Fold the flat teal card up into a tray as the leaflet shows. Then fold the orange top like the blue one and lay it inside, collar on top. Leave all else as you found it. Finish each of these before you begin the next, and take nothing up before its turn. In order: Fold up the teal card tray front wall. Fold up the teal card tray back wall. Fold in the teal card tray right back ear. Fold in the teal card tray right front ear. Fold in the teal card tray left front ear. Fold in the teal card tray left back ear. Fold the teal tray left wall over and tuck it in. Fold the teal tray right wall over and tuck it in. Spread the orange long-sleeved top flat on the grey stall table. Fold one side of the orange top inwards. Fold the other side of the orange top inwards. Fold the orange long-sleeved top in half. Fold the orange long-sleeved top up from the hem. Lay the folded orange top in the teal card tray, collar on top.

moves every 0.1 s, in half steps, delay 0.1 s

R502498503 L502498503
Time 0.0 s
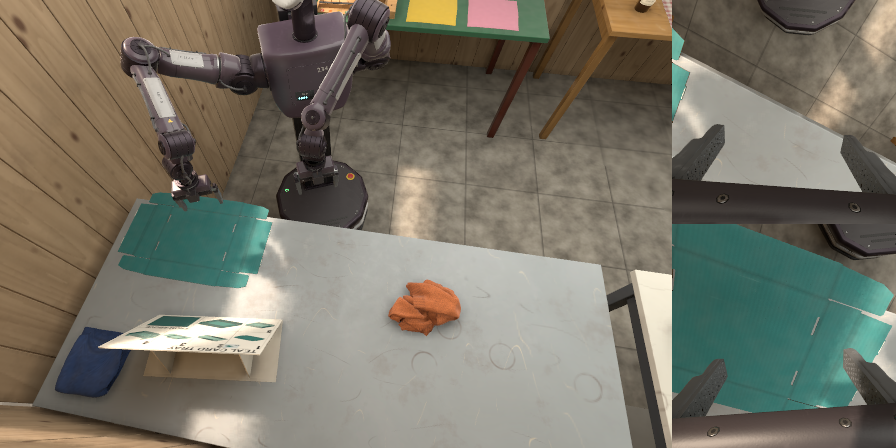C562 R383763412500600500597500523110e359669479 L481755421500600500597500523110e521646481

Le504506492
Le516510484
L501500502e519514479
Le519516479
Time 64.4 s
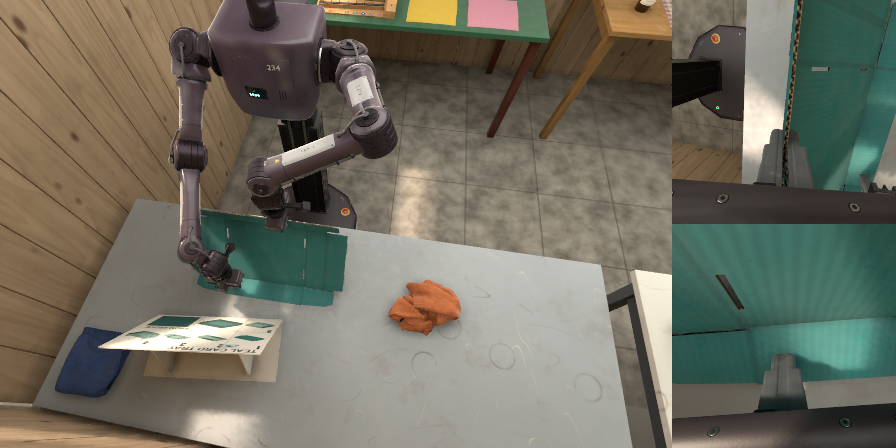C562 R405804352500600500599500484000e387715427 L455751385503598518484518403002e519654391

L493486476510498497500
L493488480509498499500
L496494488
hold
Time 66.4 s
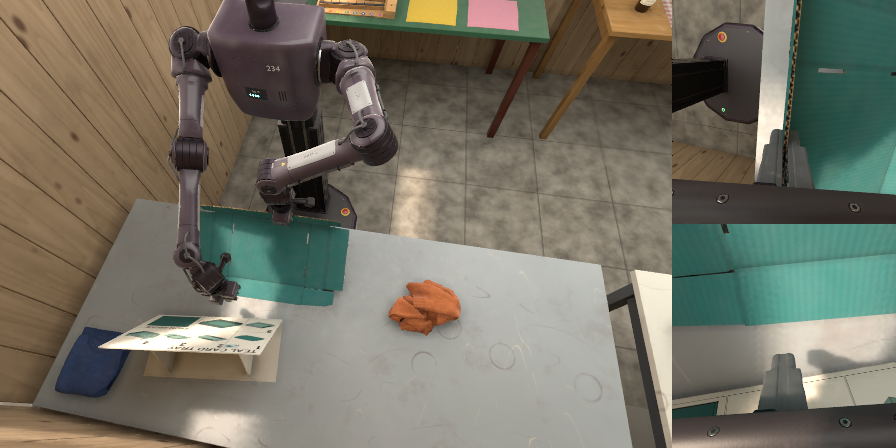C562 R407793338500600501599500484000e394701417 L457765399502598518484518403002e520660391

L505548528500500500500
L503550525
L504550519
L503548515
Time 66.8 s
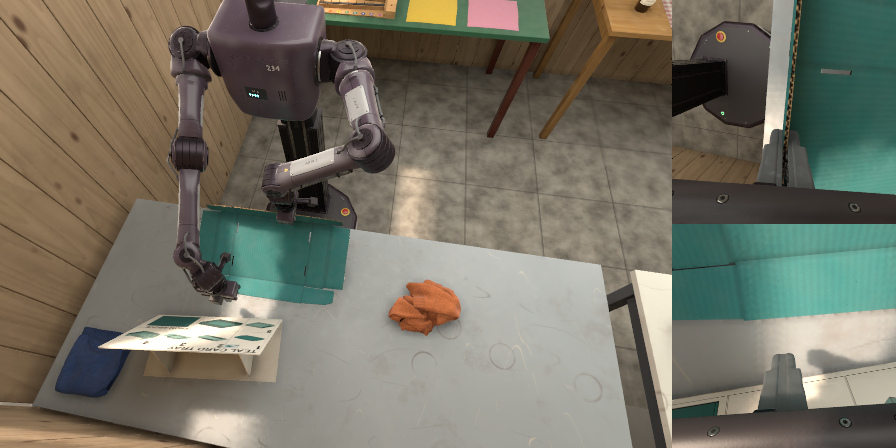C562 R406793338500600500599500484000e394701417 L458776405502598517484517403002e519667390

L501548512e482524498
L500548507e480526499
L501544504
R502496506 L501544504
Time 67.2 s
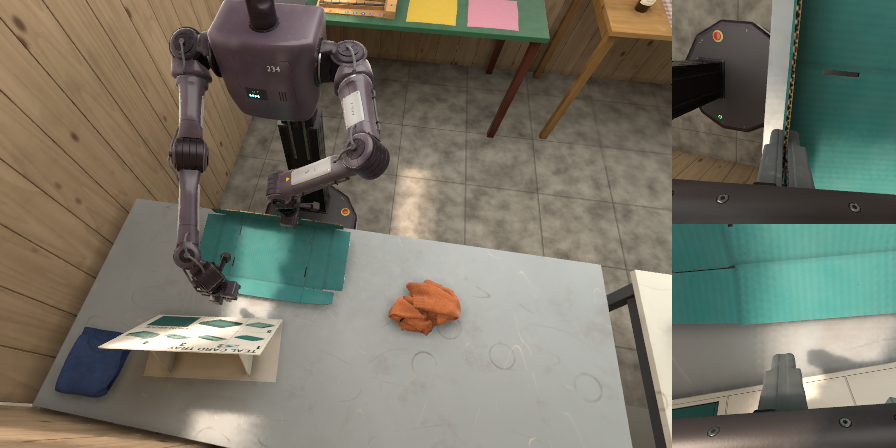C562 R406793338500600500599500484000e394701417 L459787407502598517484517403002e516674390

L502542503e491538504
L501538502e497542507
L501522502e499530506
hold
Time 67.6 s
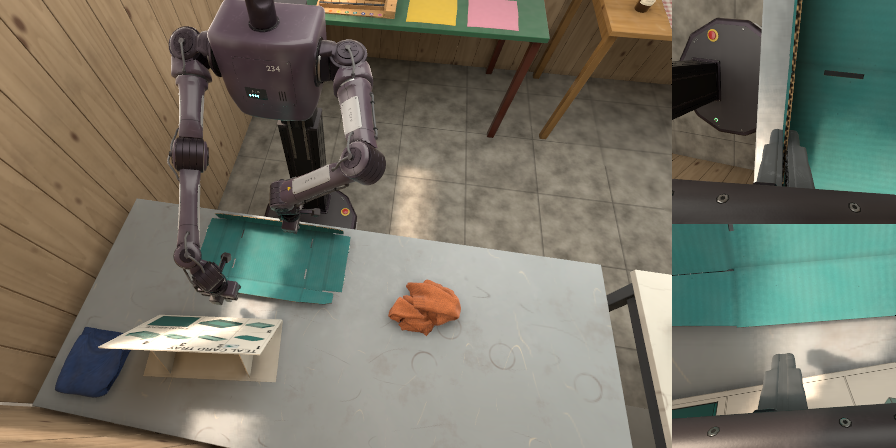C562 R407793338500600500599500484000e394701417 L459797407502598517484517403002e515682391

hold
L500500503
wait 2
R499496508
R500494510
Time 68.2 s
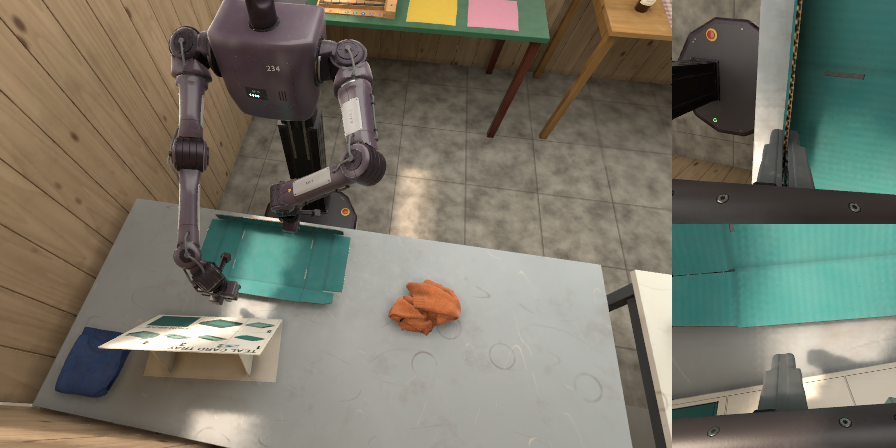C562 R407793338500600500599500484000e394701417 L459798407502599517484517403002e515683391

hold
R500496507
hold
hold
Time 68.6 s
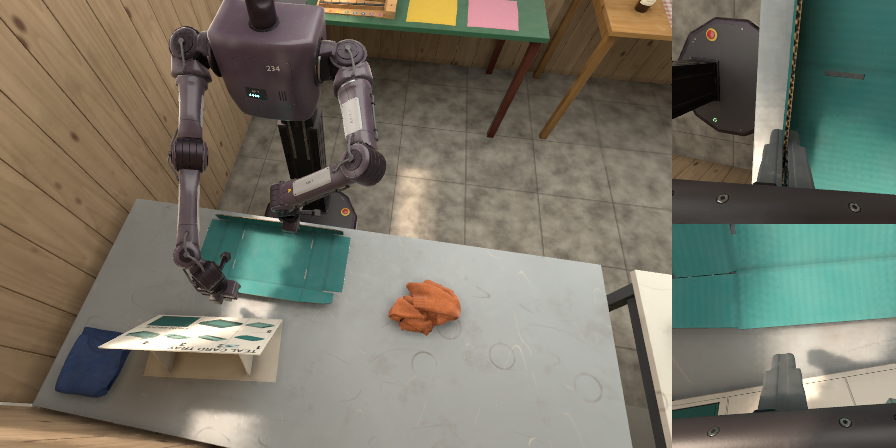C562 R406793339500600500599500484000e394702417 L459798407502599517484517403002e515683391

R500508510
R500518514e499520513
R501524519e499526516
R499526520e500516510
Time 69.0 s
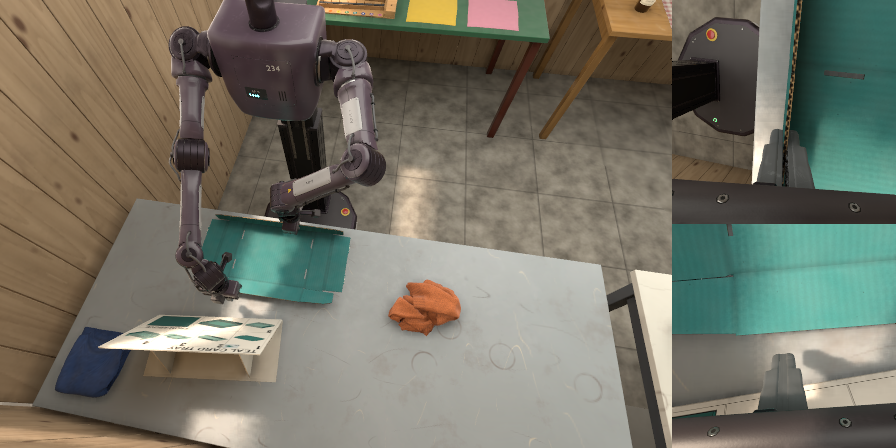C562 R407796340500600500599500484000e394704418 L459798407502599517484517403002e515683391

R501524522e502510506
R502518520 L501500502
R502506520499502498500
R502492520
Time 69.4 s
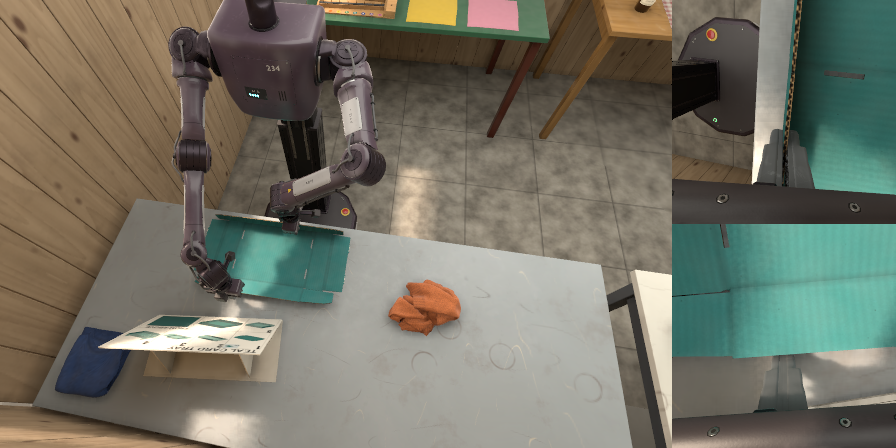C562 R407801343500600500599500484000e393708421 L459798407502599517484517403002e515683391

R502482520
R503480522
R505480524
R506482525
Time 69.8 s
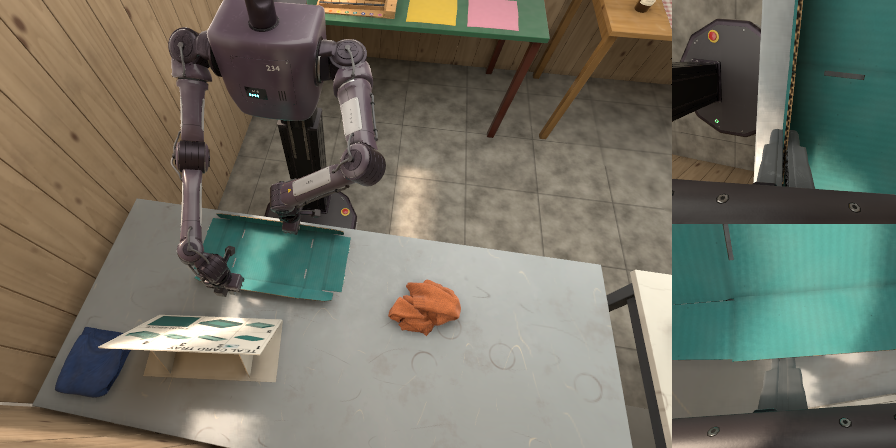C562 R407798347500600499599500483000e390714425 L459798408503598518483518403002e515683391

R507482527
R506484530e496510508
R506488530
R506490533
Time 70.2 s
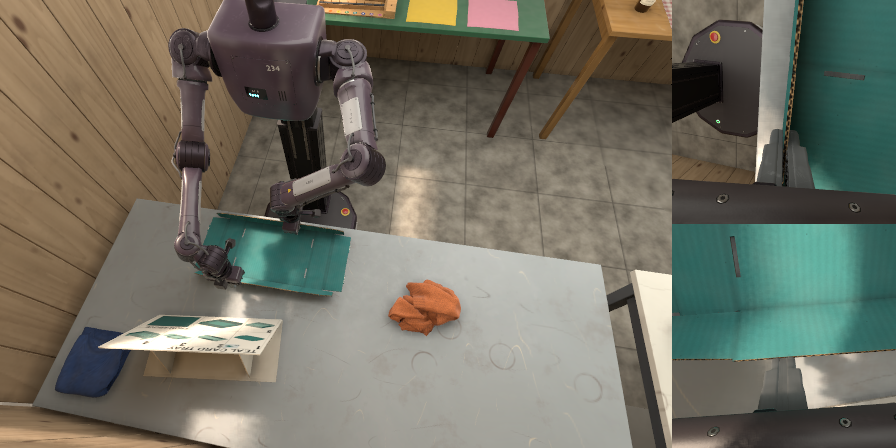C562 R408794351500600499599500483000e388718429 L459798408503598518483519403002e515683391

R508494536
R508496536
R510500535
R509504533e509518520
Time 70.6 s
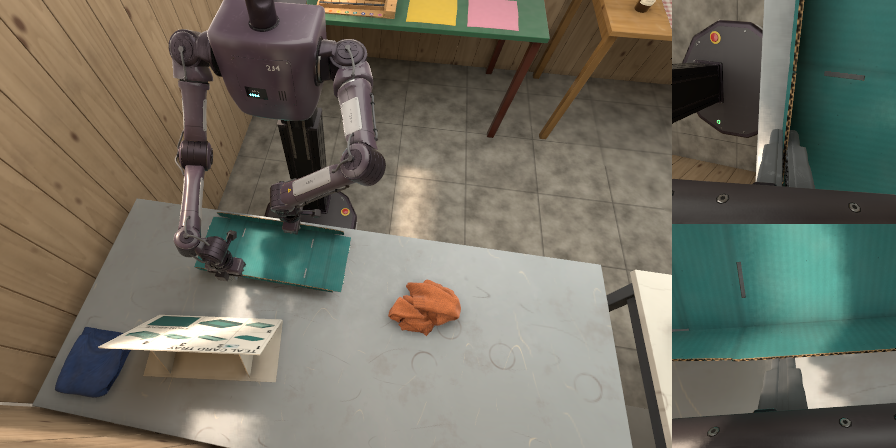C562 R409792357500600499599500483000e387723434 L459798408503598518483519403002e515683391

R508508531e512520524
R506510533e511518522
R506512530e507516520
R506512525e506514518
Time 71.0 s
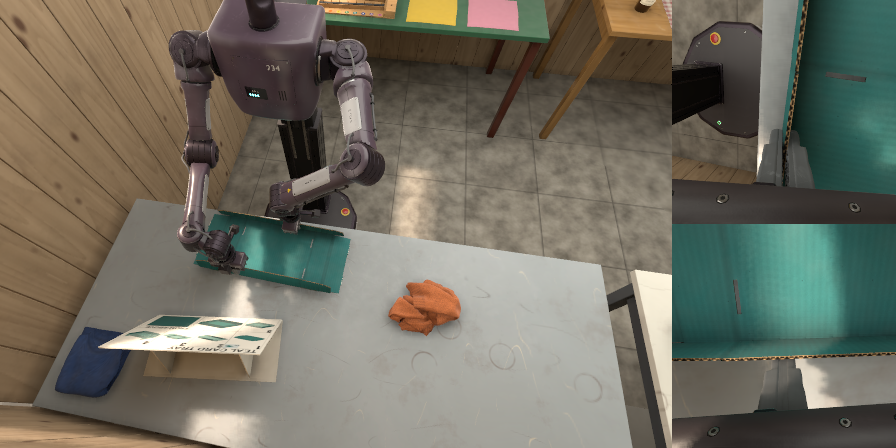C562 R410793363500600499599499483000e389728440 L459798408504598519482519403003e514683391

R506514523e504512517
R506514523e502510513
R504510517e500504507
hold
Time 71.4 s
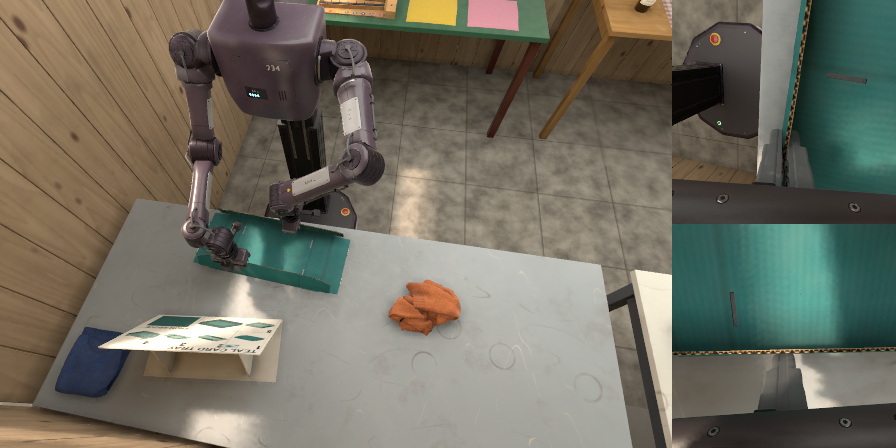C562 R411796367501600499599499483000e390731444 L459798408504598518482519403003e514683391

hold
hold
hold
R501504509
R502504513
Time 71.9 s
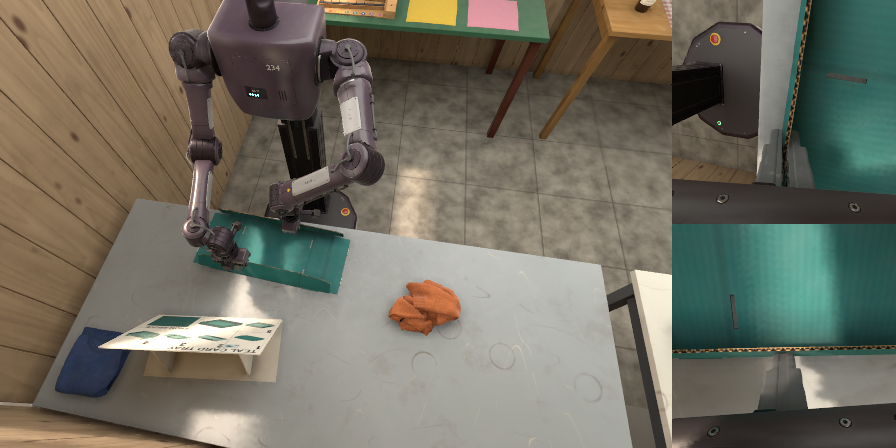C562 R411796367500600499599499483000e390731445 L459798408504598518482519403003e514683391

R504506517
R506506515
R504508517
R503508515
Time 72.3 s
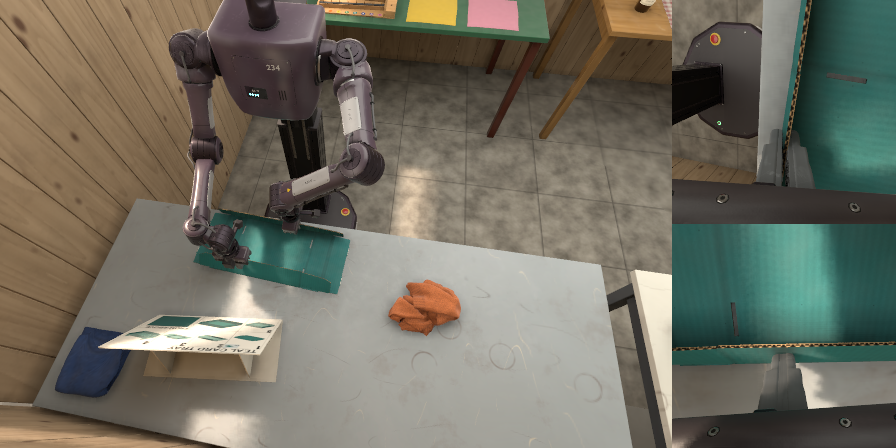C562 R411797369500600499599499483000e391732446 L459798408504598518482519403003e514683391

R504510512
R505512514
hold
hold
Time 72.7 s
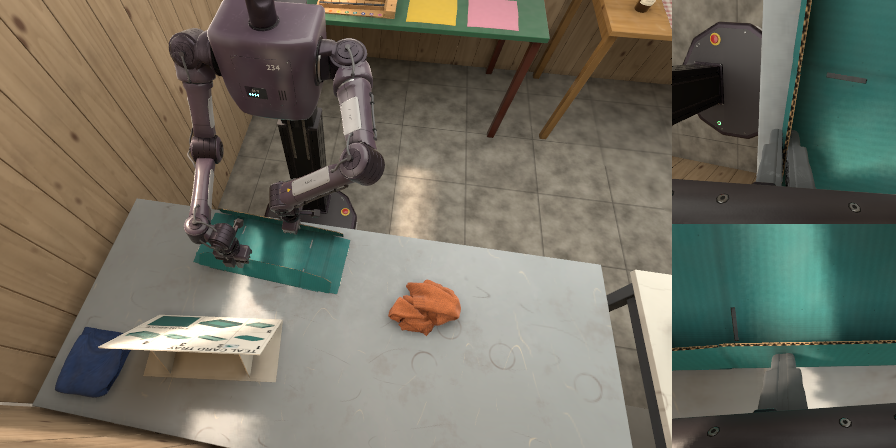C562 R411797370500600498599499483000e390733448 L459798408504598518482519403003e514683391

hold
hold
hold
hold
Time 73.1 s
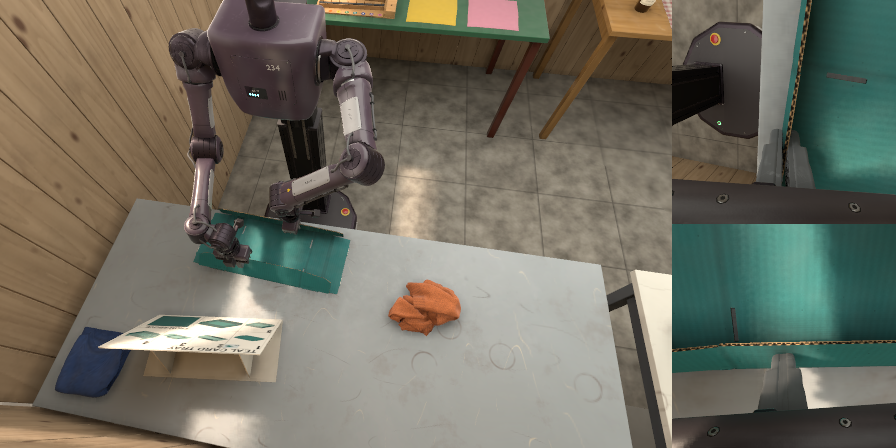C562 R411797370500600498599499483000e390733448 L459798408504598518482519403003e514683391

hold
hold
hold
hold
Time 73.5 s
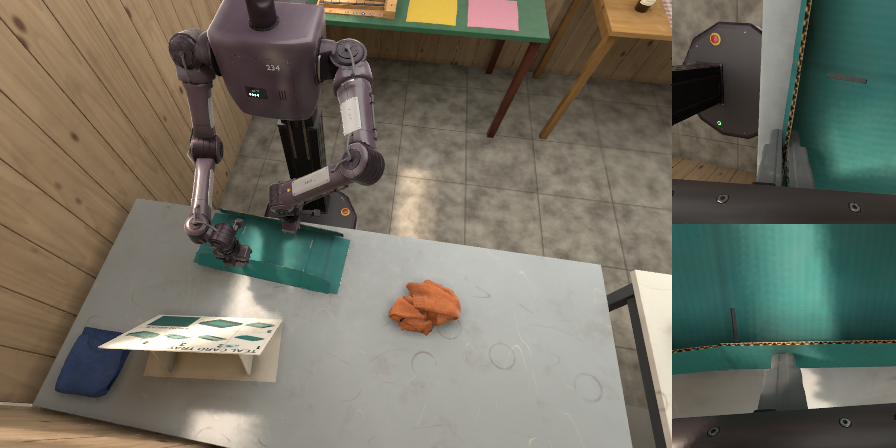C562 R411797370500600499599500483000e390733448 L459798408504598518482519403003e514683391

hold
R502494503 L497500495494494502500
R500478497e525500494 L497500495491494501500
R499468488e533498494 L497500495491494501500
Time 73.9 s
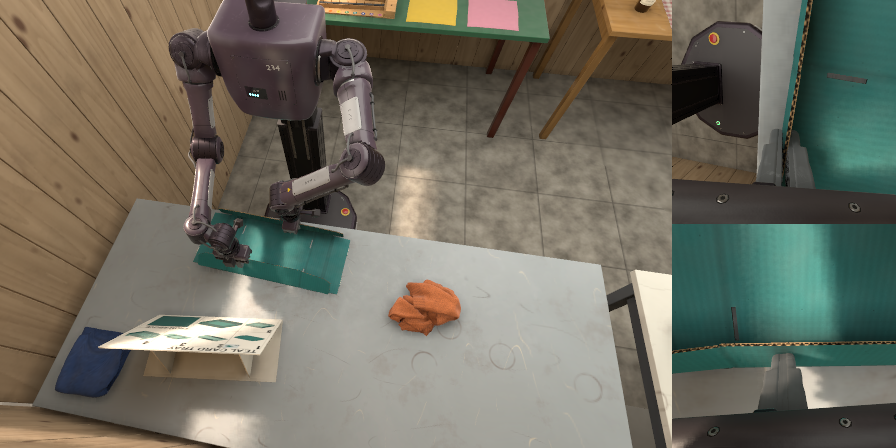C562 R411796370500600499599500483000e391733448 L459798408503599517482517403003e514683391

R497468485e528494488 L499500498491496501500
R496466481 L500500500491496501500
R495466476 L500500500491496501500
R490472473 L501500502493496500500
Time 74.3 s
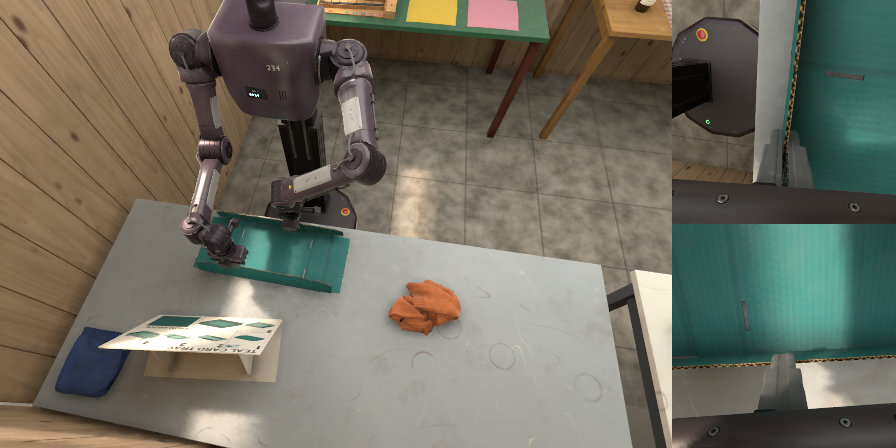C562 R410789366501600500599499483000e398732446 L459798408501599511483511402002e515683391

R485480472498504501500 L502500503493498500500
R473486472498506501500 L502500503493500500500
R462490473500506500500 L501500504493500500500
R455492475500506500500 L501502504493500500500
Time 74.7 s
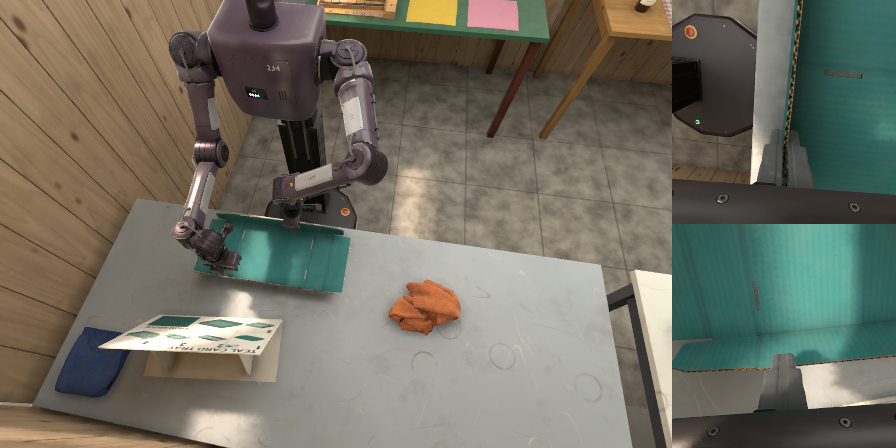C562 R405785359500600499598500480000e396729441 L459798408500600505484505401002e516683391

R452494478500504500500 L501502504493500500500
R451496483500504500500 L501502504493500500500
R456496490500504500500 L501502504494500499500
R459500495 L500502503494500499500
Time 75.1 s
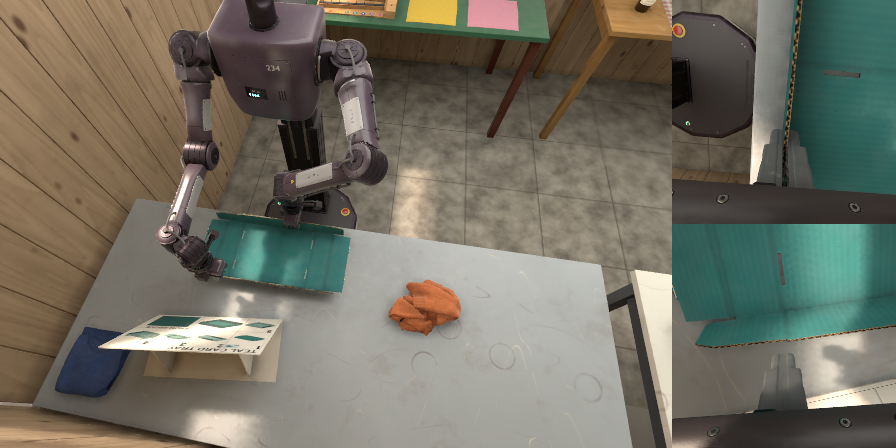C562 R395784354500600500597500477000e390725436 L459798409499600499484499401002e516683391

R460506496 L501502504494500499500
R460508499
R462510502
R465514503
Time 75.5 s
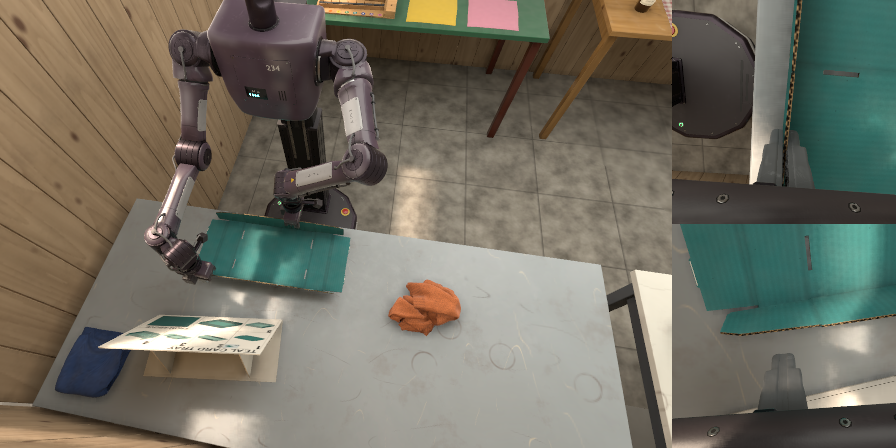C562 R386786353500600500597500477000e385723435 L459798409499600496484496401002e516683391

R468514503
R482506506
R493500505
hold
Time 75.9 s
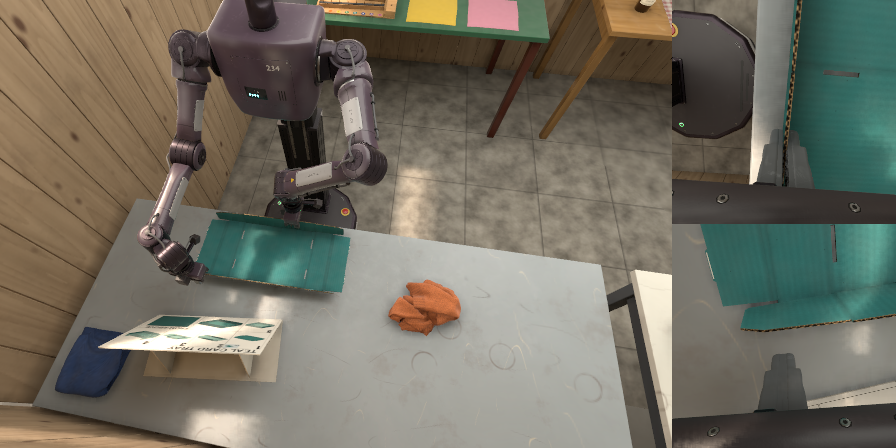C562 R380789353500600500597500476000e381722435 L459798409499600496484496401002e516683391

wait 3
R503498500
R504498499
R503498500
R501498502
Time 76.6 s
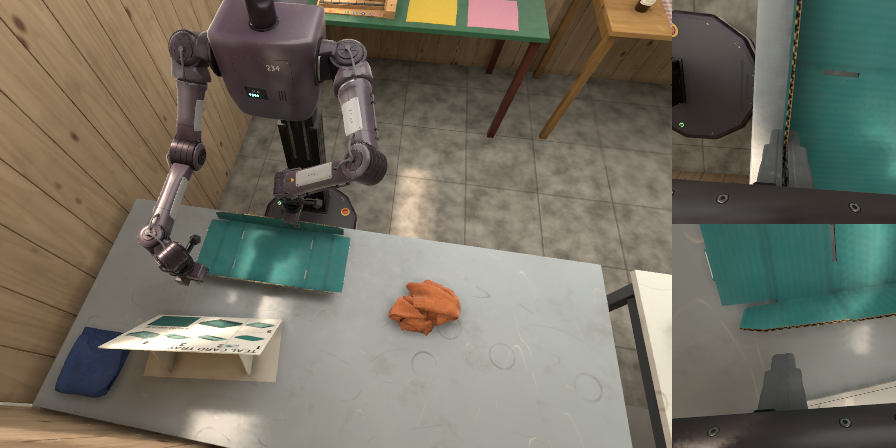C562 R381789352500600500597500476000e381722435 L459798409499600496484496401002e516683391

hold
hold
R499514508498496501500
R498532514500492500500
R498536521500490500500
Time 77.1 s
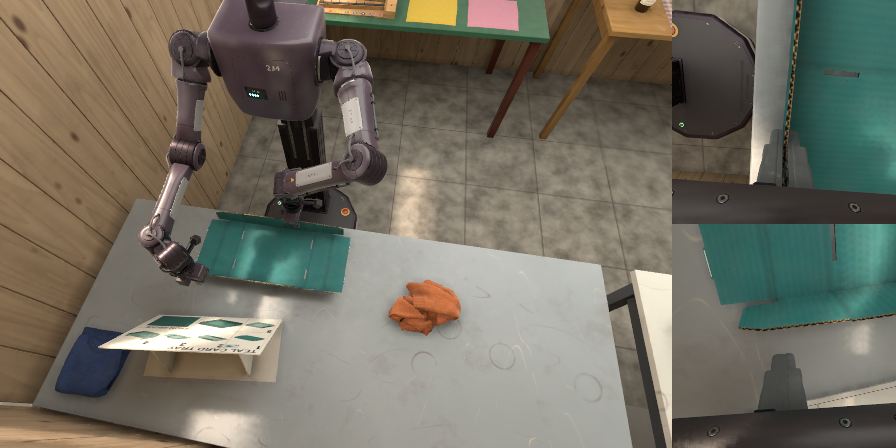C562 R381790353500600500597500478000e380722435 L459798409499600496484496401002e516683391

R500530527500492500500
R504518537500496500500
R507506541
R508500546
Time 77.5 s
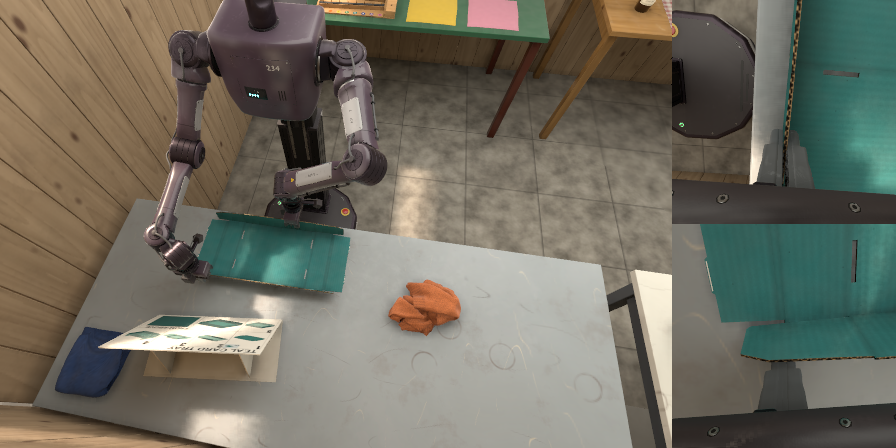C562 R380797358500600500599500483000e379726440 L459798409499600496484496401002e516683391

R510500549
R519500551
R529500548
R536500541
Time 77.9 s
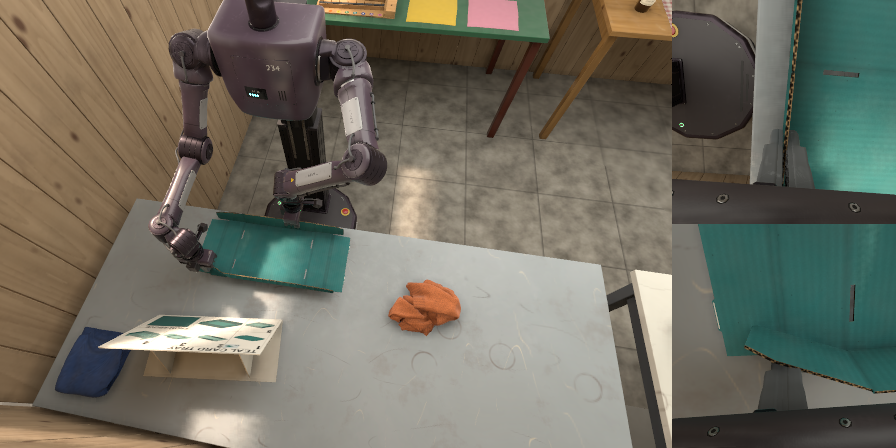C562 R383797368500600500599500483000e382732449 L459798409499600496484496401002e516683391

R543500533e538520532
R548500527e538516529
R551500520
R550498511
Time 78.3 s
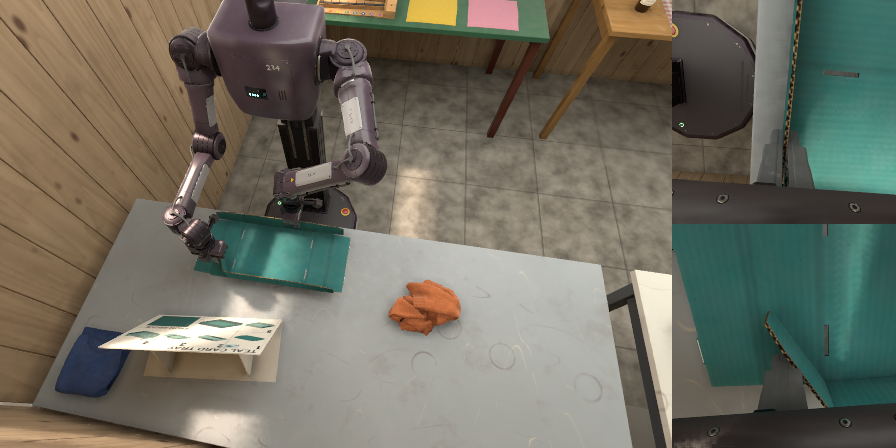C562 R392797376500600500599500483000e391737457 L459798409499600496484496401002e516683391

R551498506
R549500500
R545500495
R542498490
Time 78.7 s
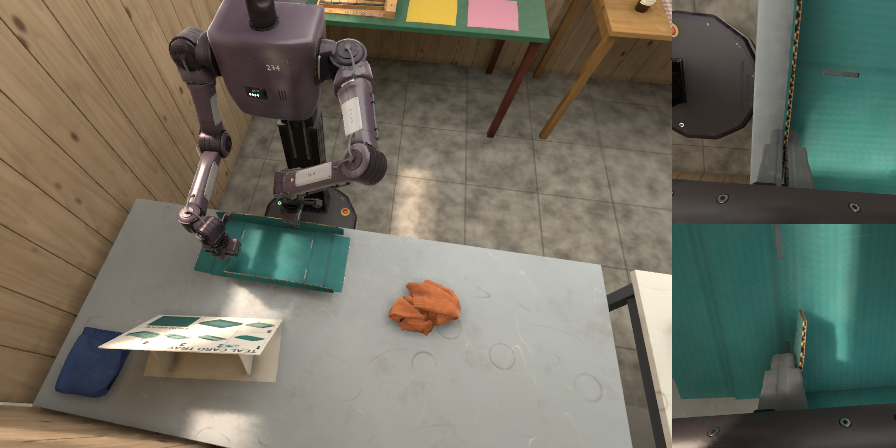C562 R403797377500600500599500483000e394738458 L459798409499600496484496401002e516683391

R540498487
R536498482
R529498479
R516500488
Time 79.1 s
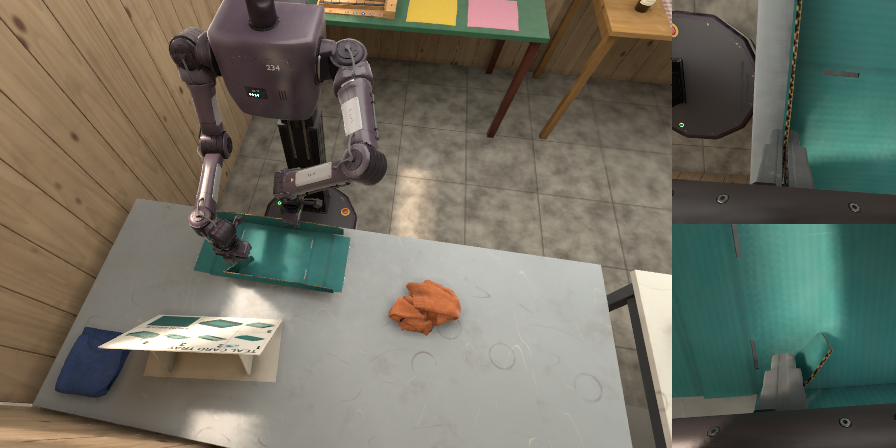C562 R411797373500600500599500483000e395736455 L459798409499600496484496401002e516683391

R505498497
hold
hold
hold
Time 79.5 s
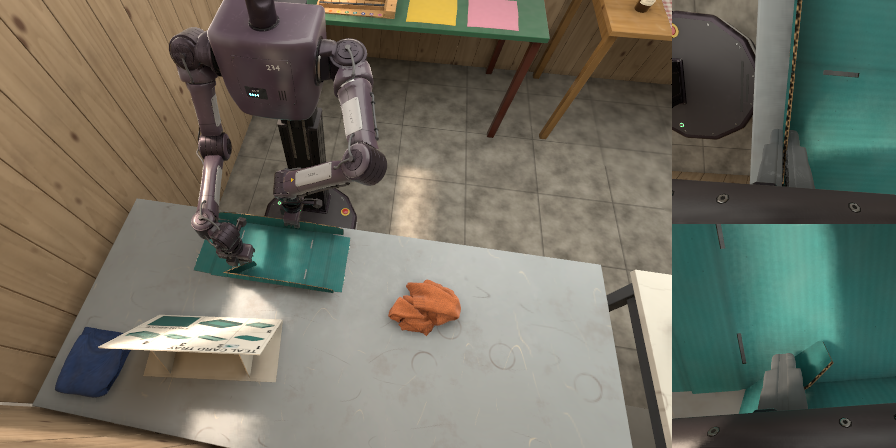C562 R413797371500600500599500483000e396736453 L459798409499600496484496401002e515683391

hold
R501500502e492494489
Re484490477
Re479486471
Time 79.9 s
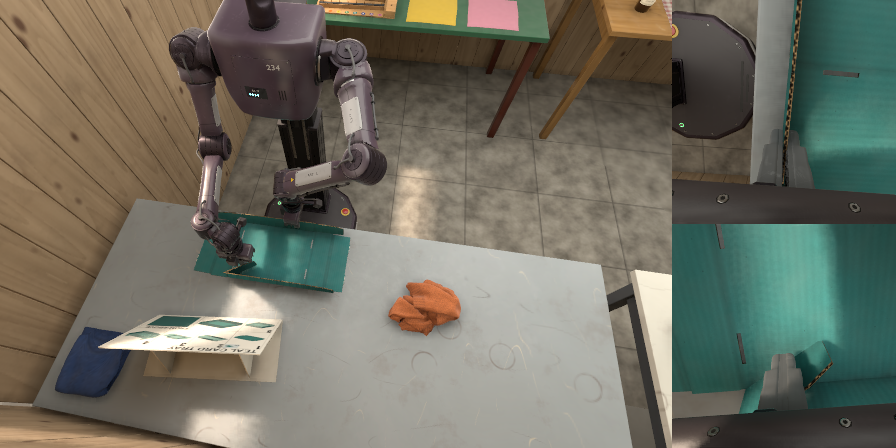C562 R414797371500600500599500483000e395735452 L459798409499600496484496401002e515683391

Re475482469
R498500501500500500500e470480468
R498498501e467478467
Re465476468
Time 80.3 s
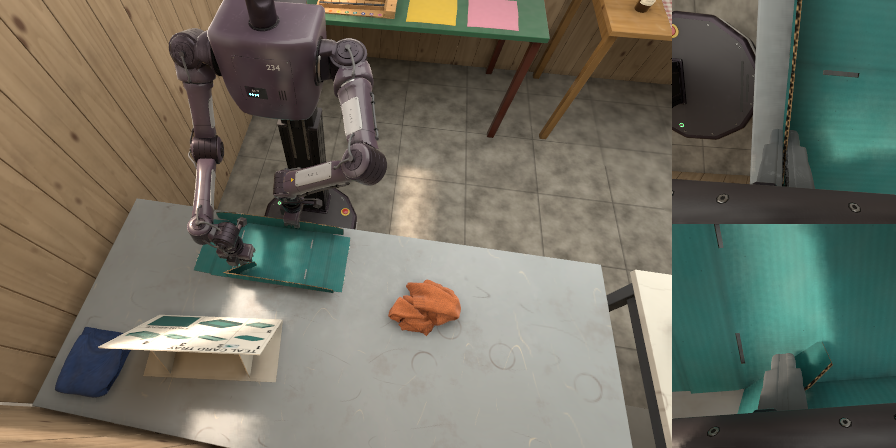C562 R414797371500600499599500483000e390732447 L459798409499600496484496401002e515683391

Re465474468
Re464472469
R500500503e465470471
Re468470472
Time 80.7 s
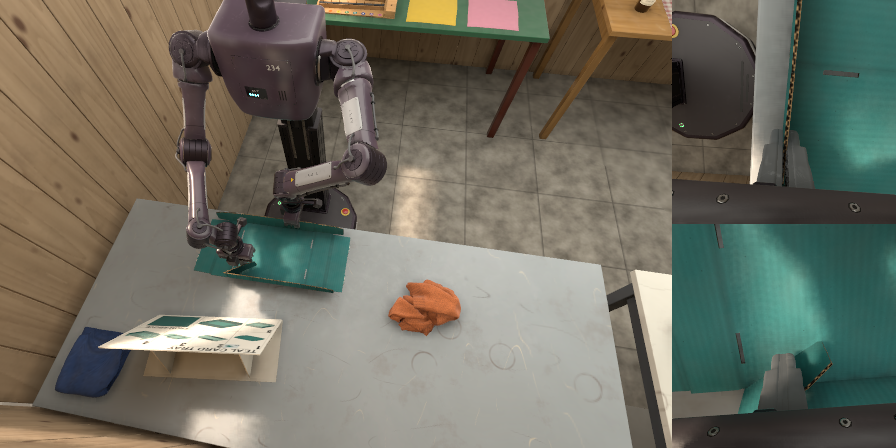C562 R414797371500600500599500483000e383727441 L459798409499600496484496401002e515683391

Re470468472
Re473466472
Re476464473
Re478464472
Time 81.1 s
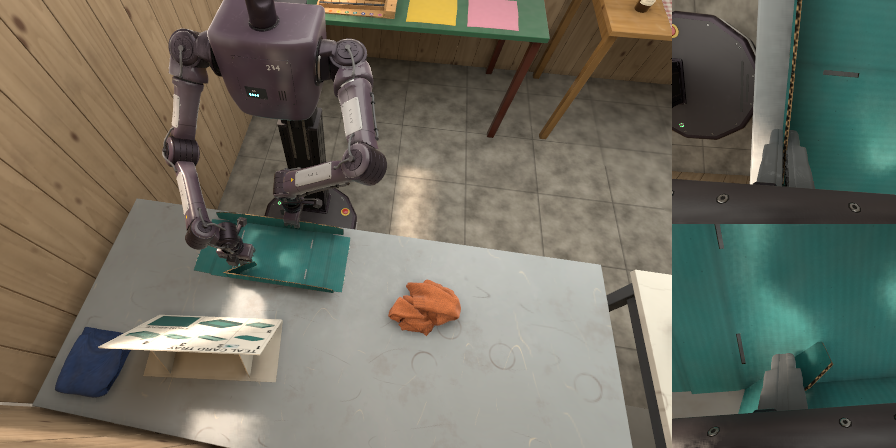C562 R414797371500600500599500483000e375720435 L459798409499600496484496401002e515683391

Re482462471
Re486460473
Re489460474
Re490460473
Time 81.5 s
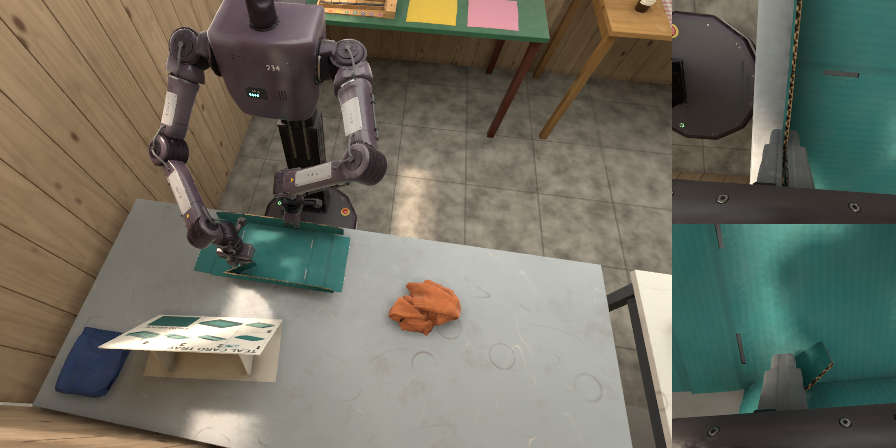C562 R414797371500600500599500483000e370712430 L459798409499600496484496401002e515683391

Re493458473
Re499458474
Re501458474
Re504458475
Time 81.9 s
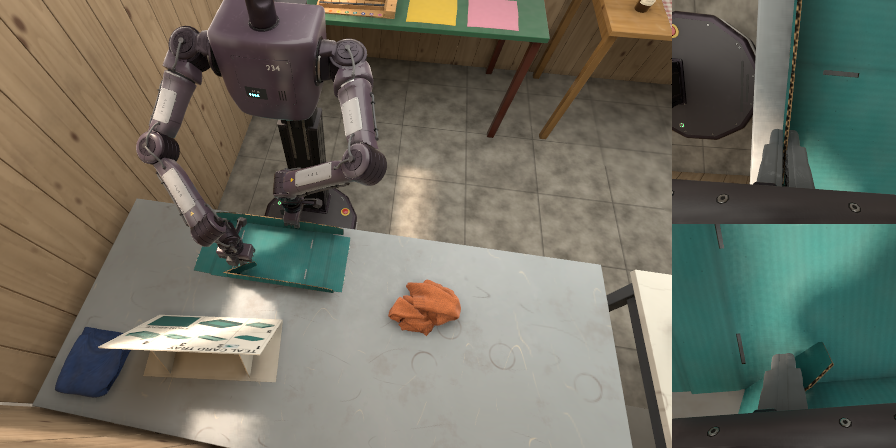C562 R413797371500600500599500483000e368703424 L459798409499600496484496401002e515683391

R489494513e489468488
R476488529e467482509
R466484531
R462480522
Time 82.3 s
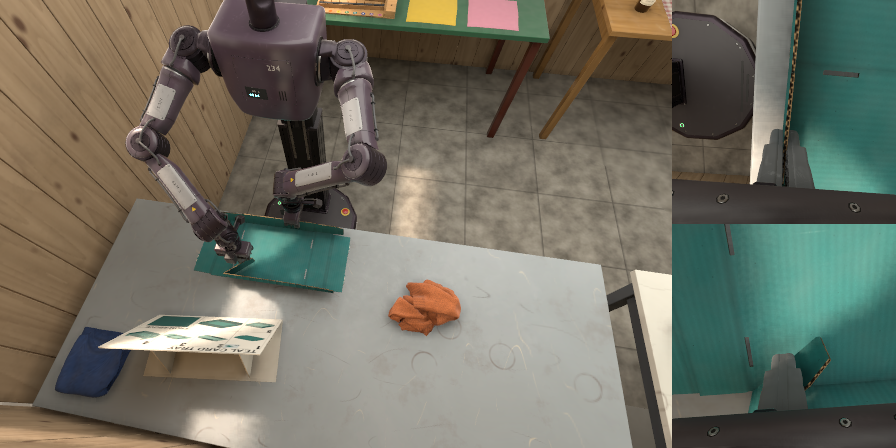C562 R411796374500600500599500483000e364696423 L459798409500600497484497401002e515683391

R460474513
R459466507
R460464506
R465466510
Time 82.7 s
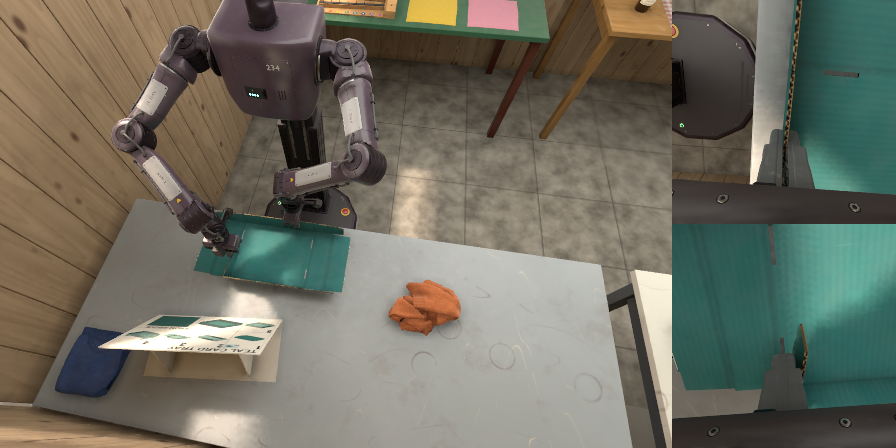C562 R402791377500600500599500483000e355693427 L459798409500600496484496401002e515683391

R470468526
R476470546
R484476560
R489484567e464488533
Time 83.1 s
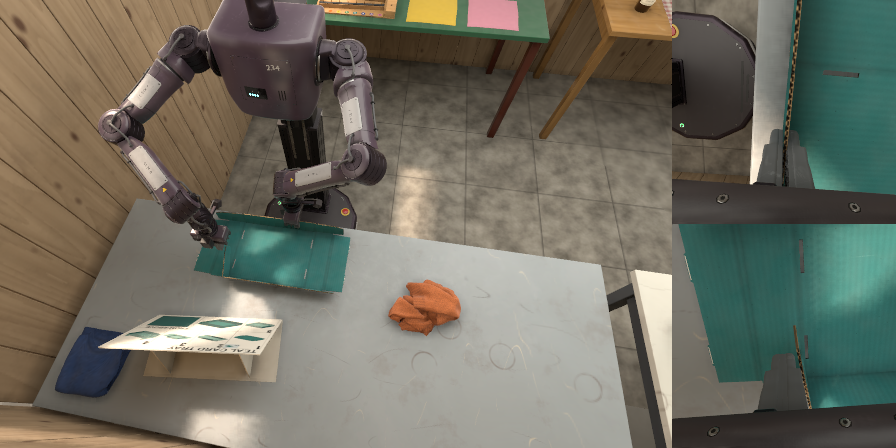C562 R395784383500600499599500483000e346690433 L459798409500600497484497401002e515683391

R493492566
R493498563
R495502565
R496504567
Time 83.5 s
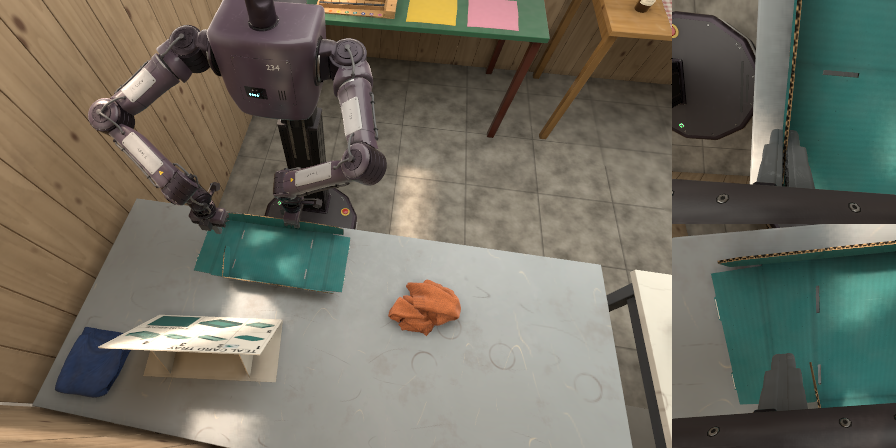C562 R393781397500600499599500483000e338688441 L459798409500600496484496401002e515683391

R499506564
R500508562
R502510558
R501510553
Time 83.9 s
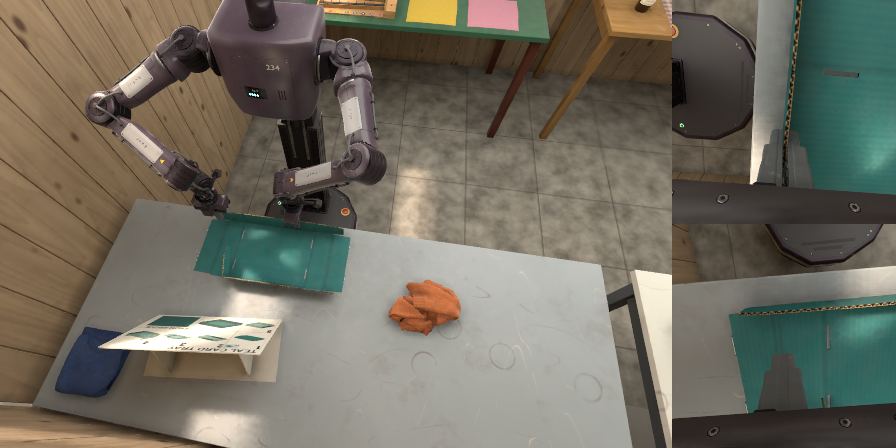C562 R392783411500600499599500483000e333689449 L459798409500600496484496401002e515683391

R501514546
R502518540
R504526537
R503536532
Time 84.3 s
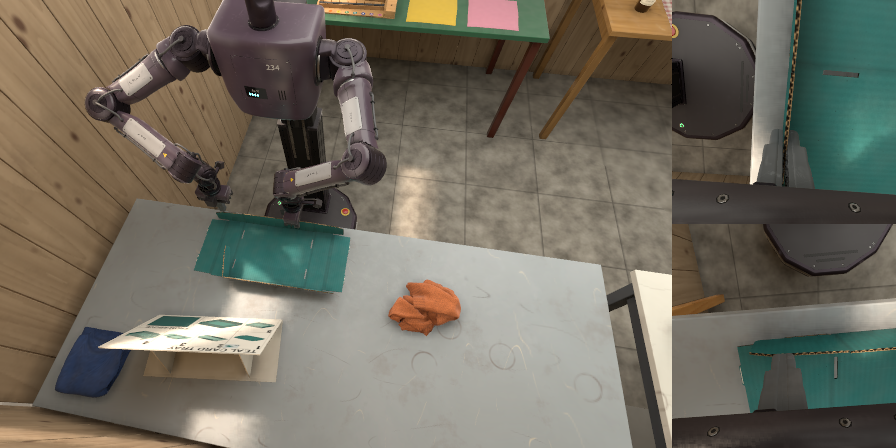C562 R392786422500600500599500483000e331690454 L459798409500600496484496401002e515683391

R501528522
R501510509
hold
hold
